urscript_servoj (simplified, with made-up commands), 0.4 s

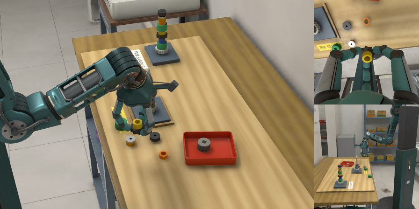R joints -63 5 108 28 -84 139, 199 352 136, -1 0 -100, 33 -95 0, 33, tips 0 -24 152, 23 13 152, -21 12 152. Torso joints 817. Base. Camera 878 -333 962, -52 59 -62, 75 67 0
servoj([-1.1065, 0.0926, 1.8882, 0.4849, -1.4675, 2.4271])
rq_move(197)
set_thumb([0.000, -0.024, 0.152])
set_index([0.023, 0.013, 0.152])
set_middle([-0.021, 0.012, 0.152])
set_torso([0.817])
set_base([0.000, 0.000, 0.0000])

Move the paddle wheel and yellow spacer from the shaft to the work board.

servoj([-1.0952, 0.0556, 1.6425, 0.5185, -1.2221, 2.2768])
rq_move(223)
set_thumb([0.000, -0.018, 0.150])
set_index([0.017, 0.009, 0.150])
set_middle([-0.014, 0.009, 0.150])
set_base([0.000, 0.000, 0.0002])
